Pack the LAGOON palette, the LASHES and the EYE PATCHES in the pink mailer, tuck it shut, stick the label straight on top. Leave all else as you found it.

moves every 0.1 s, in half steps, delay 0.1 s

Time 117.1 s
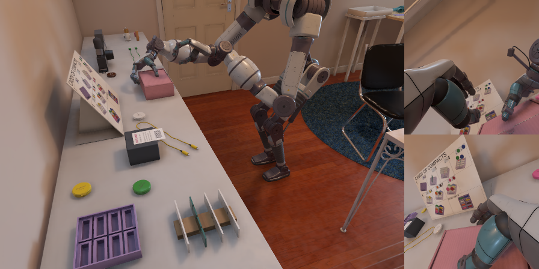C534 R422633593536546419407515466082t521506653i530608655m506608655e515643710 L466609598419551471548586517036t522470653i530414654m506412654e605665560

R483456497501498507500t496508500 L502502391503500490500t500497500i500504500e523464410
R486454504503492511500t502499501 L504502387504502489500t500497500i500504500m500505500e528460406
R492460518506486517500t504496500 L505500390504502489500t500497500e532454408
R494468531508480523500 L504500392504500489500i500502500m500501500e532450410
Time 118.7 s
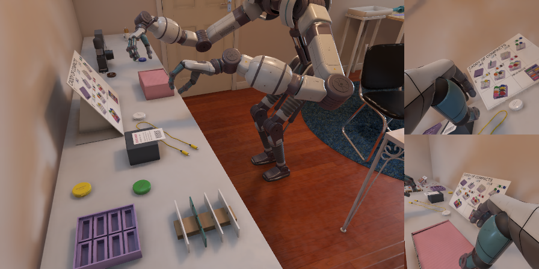C534 R417611617527585455449473419076t521511653i530607655m506607655e497620722 L470613506438575479572566523025t521465653i530420655m506419654e633614498

R497486526510476526500t500510500i500490500m500490500 L502502391504500489500e520420461
R498488524510476526500t500511500i500490500m500490500 L504502392503500490500
R501494523510474526500t500510500i500489500m500489500 L505502390503500490500
R500496521510474526500t500509500i500489500m500489500 L503502389503502490500
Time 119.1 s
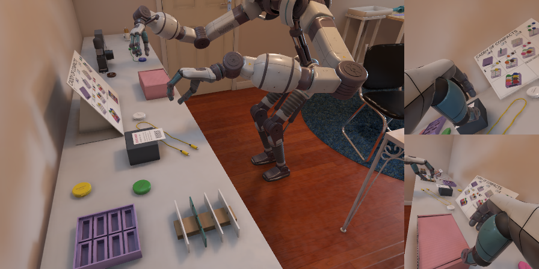C534 R416609623515592465470470409050t521523653i529594655m506594655e495615725 L471614483444581482577559525025t521465653i530420655m506419654e637598491

R501496519512476527500t500508500i500489500m500489500 L503502389504502489500
R499498518511476529500t500508500i500495500m500494500 L504502392504500489500
R499498518509476528500t500502500i500495500m500495500 L503500426
R502498517510476526500t500502500 L502500469
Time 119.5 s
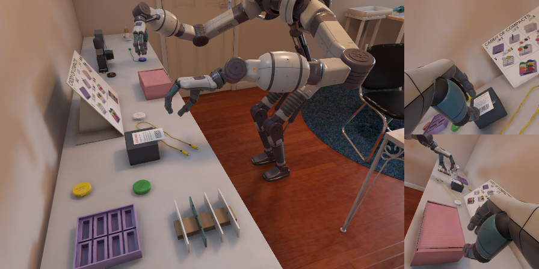C534 R415609627501596473493473404031t522532653i529584655m506583655e494612727 L472614463449585484581553526025t521465653i530419655m506419654e636586487

R502500517510476526500t500499500i500499500m500499500
R501500519510474526500t500507499i500496499m500497499
R501500519510474526500t500501500i500499500m500499500
R501500519511476529500t500501500i500499500m500499500
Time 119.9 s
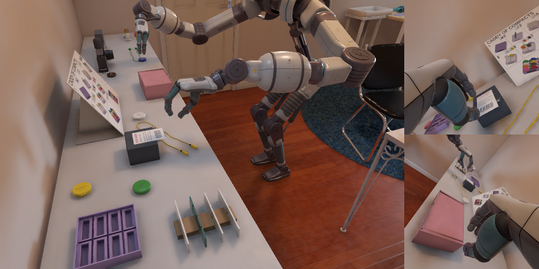C534 R415609631486597478515480403024t522535653i529580654m506580654e493610729 L472614462449585484581553526025t521465653i530420655m506419654e636586487

R501500519511476529500i500502500m500501500
R501500519510476526500i500501500
R502500513506484517500t500501500
L500500500
